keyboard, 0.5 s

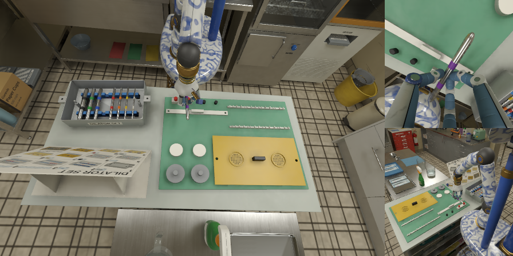R 22 633 419, 1 100 0, -100 1 -4, 7, tips 0 -19 146, 8 5 143, -4 5 145. Base. Camera 732, 7 91 42, 100 -8 0

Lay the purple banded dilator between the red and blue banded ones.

> a116 w4 q1 x7
